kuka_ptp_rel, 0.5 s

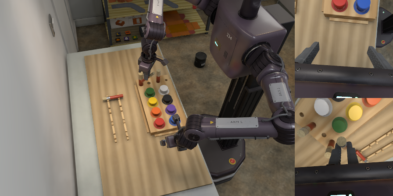R joints 115 26 -115 106 -72 15 28, 464 -95 186, 4 -3 -100, 65 76 0, 13. L joints 113 68 -127 103 -58 30 -147, 452 270 145, -4 -48 -88, -100 8 0, 110. Torso joints 781. Base. Camera 758 803 1204, -20 -59 -78, -95 31 0

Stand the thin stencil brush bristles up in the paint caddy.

R: PTP_REL {A1 -2.78, A2 32.29, A3 1.50, A4 17.19, A5 5.70, A6 11.49, A7 6.73}
R: GRIP(0.0)
L: PTP_REL {A1 -0.04, A2 0.02, A3 -0.06, A4 -0.17, A5 0.01, A6 0.11, A7 -0.19}
